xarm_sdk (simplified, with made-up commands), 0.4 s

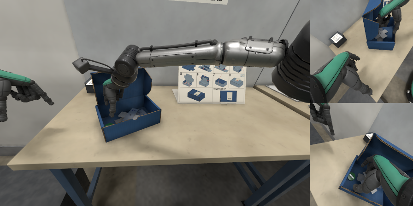R 612 79 118, -6 18 -98, 93 36 1, 43, tips 15 7 124, 15 87 125, 7 44 74, -10 41 66, -21 39 60. L 590 309 143, -25 -15 -96, -84 52 14, 72, tips 15 12 123, 15 -106 124, 7 -43 75, -10 -40 66, -22 -39 60. Base. Camera 223 -16 379, 83 -16 -53, -16 -99 5
right.set_servo_cartesian([612.0, 79.0, 118.1, 179.7, -11.1, 111.4])
right.set_gripper_position(379)
right.move_thumb(15.3, 7.3, 124.3)
right.move_index(15.3, 86.5, 125.4)
right.move_middle(6.5, 43.5, 74.3)
right.move_ring(-9.5, 40.6, 65.8)
right.move_little(-21.2, 38.9, 59.5)
left.set_servo_cartesian([589.7, 308.8, 143.0, 171.8, -14.7, -119.5])
left.set_gripper_position(635)
left.move_thumb(15.2, 12.4, 122.7)
left.move_index(14.8, -105.6, 123.7)
left.move_middle(6.7, -43.1, 74.7)
left.move_ring(-10.1, -40.5, 66.3)
left.move_little(-21.7, -39.2, 59.8)
base.move(0.0, 0.0, 0.0)

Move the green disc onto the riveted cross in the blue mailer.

right.set_servo_cartesian([621.1, 88.4, 71.9, 179.7, -11.1, 111.4])
right.set_gripper_position(382)
right.move_thumb(15.1, 6.4, 124.3)
right.move_index(15.3, 86.6, 125.4)
right.move_middle(6.6, 43.5, 74.4)
right.move_ring(-9.5, 40.6, 65.9)
right.move_little(-21.4, 39.2, 59.7)
left.set_servo_cartesian([589.7, 308.8, 143.0, 171.7, -14.6, -119.6])
left.set_gripper_position(634)
left.move_thumb(15.3, 12.5, 122.7)
left.move_index(14.9, -105.2, 123.1)
left.move_middle(6.7, -43.1, 74.8)
left.move_ring(-10.1, -40.1, 66.2)
left.move_little(-21.5, -39.1, 60.1)
